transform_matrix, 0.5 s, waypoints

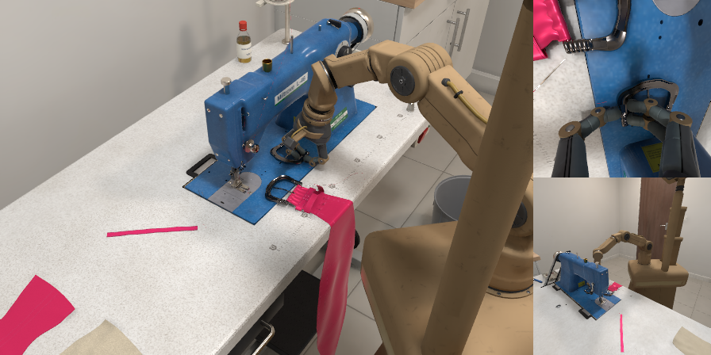R 451 229 765, 15 16 -98, 69 69 22, 5, tips 0 -8 109, 10 12 109, -10 11 109. Camera -431 420 1506, 75 -10 -66, -14 -99 -2
matrix: -0.708 0.689 0.154 0.451 0.706 0.690 0.160 0.229 0.004 0.222 -0.975 0.765; gripper: 0.005; thumb: 0.000 -0.008 0.109; index: 0.010 0.012 0.109; middle: -0.010 0.011 0.109

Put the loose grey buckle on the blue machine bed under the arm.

matrix: -0.708 0.689 0.153 0.451 0.706 0.690 0.160 0.228 0.005 0.222 -0.975 0.764; gripper: 0.018; thumb: 0.000 -0.017 0.110; index: 0.010 0.018 0.109; middle: -0.010 0.018 0.109
